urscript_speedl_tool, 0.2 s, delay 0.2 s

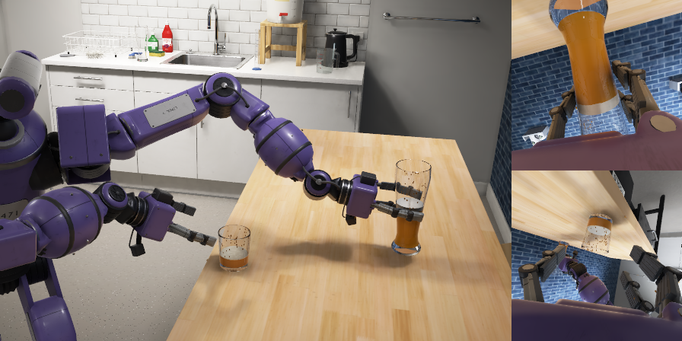R -119 639 1263, 72 49 48, -56 0 83, 110. L 408 615 1358, 97 18 -15, 15 -3 99, 67. Camera 1680, 1 36 93, 100 -2 0

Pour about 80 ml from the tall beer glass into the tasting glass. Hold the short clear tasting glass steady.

speedl(in_tool([0.000, 0.000, 0.000, 0.00, 0.00, 0.00]), a=5) # right
rq_move(37) # right
speedl(in_tool([0.059, 0.001, 0.014, -0.04, 0.01, -0.03]), a=5) # left
rq_move(159) # left
